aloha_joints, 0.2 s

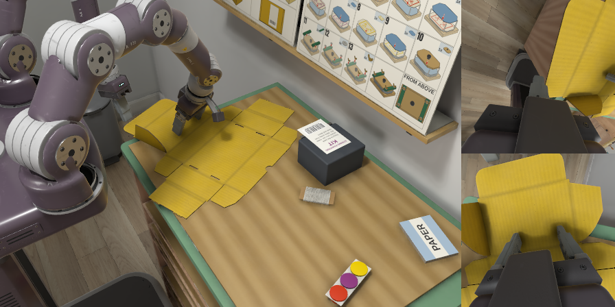R joints -27 45 36 66 42 39 -120, 430 102 28, -16 39 -91, 93 37 0, 76. L joints 28 26 42 116 99 16 -106, 300 246 19, 10 -26 -96, 34 -90 28, 0. Torso joints 755. Base. Camera 43 -857 814, 35 66 -67, 85 -52 -6
[0.482, 0.458, 0.735, 2.023, 1.732, 0.281, -1.859, 0.00, -0.463, 0.794, 0.622, 1.151, 0.741, 0.677, -2.102, 0.81, 0.755, 0.000, 0.000, 0.000]

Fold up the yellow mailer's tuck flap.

[0.478, 0.455, 0.802, 1.967, 1.789, 0.282, -1.882, 0.00, -0.465, 0.806, 0.628, 1.144, 0.750, 0.669, -2.115, 0.81, 0.754, 0.000, 0.000, 0.000]
